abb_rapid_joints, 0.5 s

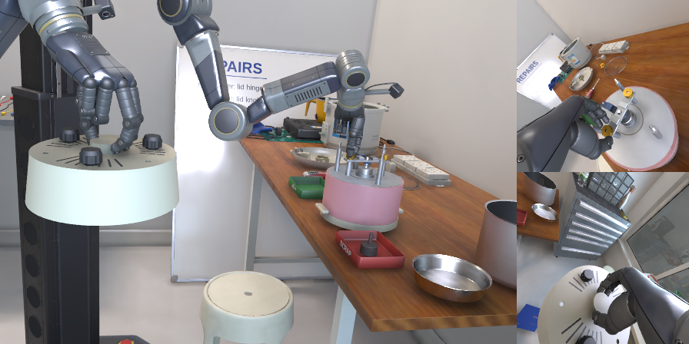R joints 69 42 -54 127 46 -103 12, 409 -268 306, 0 0 -100, 99 15 0, 32, tips 14 24 124, 24 69 125, 6 71 125, -10 43 56, -22 42 51. L joints 6 35 19 83 -50 -105 68, 450 456 192, 1 0 -100, 32 -95 0, 22, tips 15 -28 124, 24 -65 125, 6 -65 125, -10 -39 64, -22 -40 58. Torso joints 638. Base. Camera 927 -674 460, -53 80 -28, 81 58 9
T_ROB_R: MoveAbsJ [68.8,42.4,-54.1,126.7,46.1,-103.4,11.8], vmax, fine, tool0;
T_ROB_R: g_MoveTo 31.5;
T_ROB_R: Set_thumb [14.4,23.6,123.9];
T_ROB_R: Set_index [24.0,69.1,124.9];
T_ROB_R: Set_middle [6.1,71.1,125.2];
T_ROB_R: Set_ring [-10.0,43.0,55.7];
T_ROB_R: Set_little [-21.8,41.6,50.8];
T_ROB_L: MoveAbsJ [6.0,35.2,19.4,82.5,-50.0,-105.1,67.9], vmax, fine, tool0;
T_ROB_L: g_MoveTo 21.9;
T_ROB_L: Set_thumb [15.3,-28.3,124.1];
T_ROB_L: Set_index [24.0,-65.1,125.2];
T_ROB_L: Set_middle [5.8,-65.1,124.7];
T_ROB_L: Set_ring [-9.8,-39.2,64.4];
T_ROB_L: Set_little [-21.6,-39.8,58.3];
Set_torso [638.3];
Set_base [0.0,0.0,0.0];

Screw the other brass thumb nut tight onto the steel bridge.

T_ROB_R: MoveAbsJ [68.8,42.5,-54.0,126.7,46.2,-103.5,11.8], vmax, fine, tool0;
T_ROB_R: g_MoveTo 16.6;
T_ROB_R: Set_thumb [17.7,50.5,114.9];
T_ROB_R: Set_index [21.8,55.4,121.3];
T_ROB_R: Set_middle [6.0,57.8,120.8];
T_ROB_R: Set_ring [-10.4,42.6,55.7];
T_ROB_R: Set_little [-21.1,40.7,51.6];
T_ROB_L: MoveAbsJ [5.8,37.4,20.3,78.2,-52.2,-107.5,74.9], vmax, fine, tool0;
T_ROB_L: g_MoveTo 20.4;
T_ROB_L: Set_thumb [15.5,-28.9,124.1];
T_ROB_L: Set_index [23.9,-63.1,125.2];
T_ROB_L: Set_middle [5.8,-64.5,125.5];
T_ROB_L: Set_ring [-9.8,-40.2,65.0];
T_ROB_L: Set_little [-20.8,-39.5,59.8];
